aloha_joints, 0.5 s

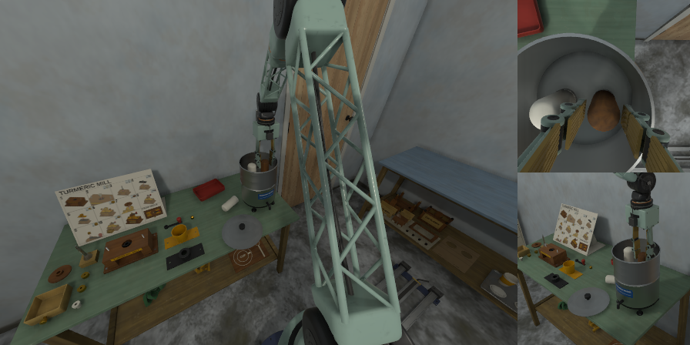R joints 19 37 95 0 48 168, 795 -264 1041, 0 0 -100, -13 -99 0, 61. Torso joints 143. Camera 57 169 1588, 71 -38 -59, -47 -88 0
[0.332, 0.651, 1.655, -0.004, 0.833, 2.940, 0.35, 0.143]

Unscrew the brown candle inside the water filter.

[0.332, 0.651, 1.656, -0.004, 0.831, 2.939, 0.22, 0.143]
